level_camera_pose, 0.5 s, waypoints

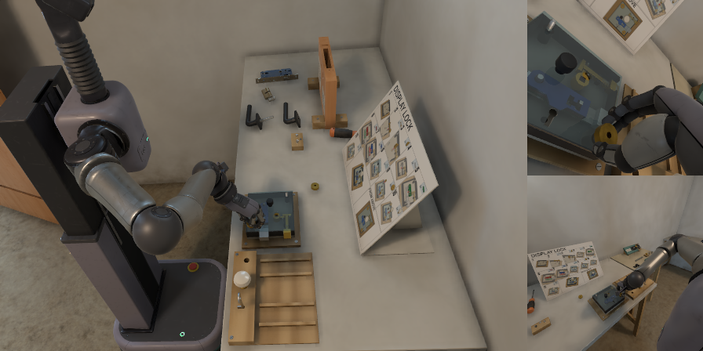R -114 915 740, 0 100 1, 94 1 -33, 17, tips 12 24 104, 20 53 105, 5 55 105, -9 36 47. Base. Camera 1778, -6 70 71, 100 9 0
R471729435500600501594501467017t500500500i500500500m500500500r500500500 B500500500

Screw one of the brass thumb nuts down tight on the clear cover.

R471729435500600500500500400003t501519493i499492498m499490496
